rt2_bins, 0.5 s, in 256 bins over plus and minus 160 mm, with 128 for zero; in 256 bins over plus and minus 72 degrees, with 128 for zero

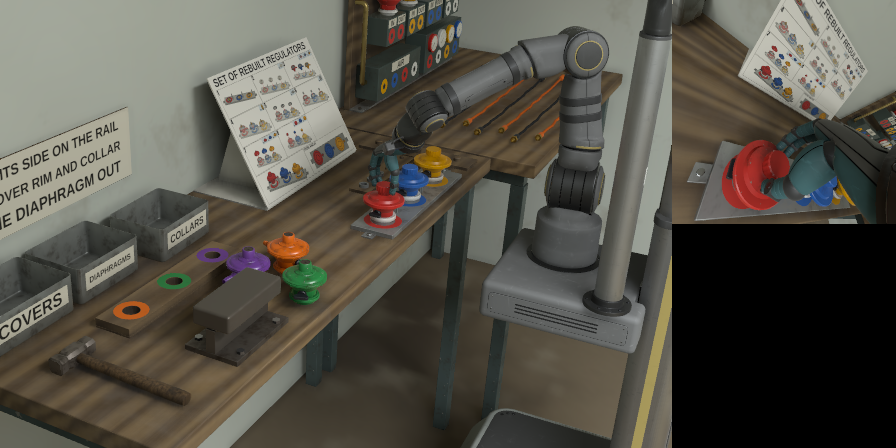R 418 115 90, -1 -1 -100, 84 -54 0, 41, tips 12 13 105, 20 66 106, 6 66 105. Base. Camera -254 1806 850, 38 -82 -42, -90 -43 4

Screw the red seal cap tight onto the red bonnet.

0 128 128 128 128 128 230 127 128 128 128 128 128 128 128 128 128 128 128 128
